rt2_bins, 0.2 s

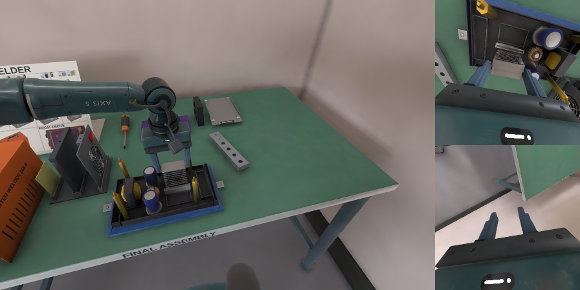R 306 -412 1070, 41 -1 -91, 89 22 40, 43. L 487 170 894, 1 0 -100, -34 94 -1, 70. Base. Head 6 41. Camera 113 9 1298, 75 8 -65, 10 -99 0

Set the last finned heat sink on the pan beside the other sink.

0 128 128 128 128 128 128 154 128 128 137 128 128 128 94 128 128 128 128 128
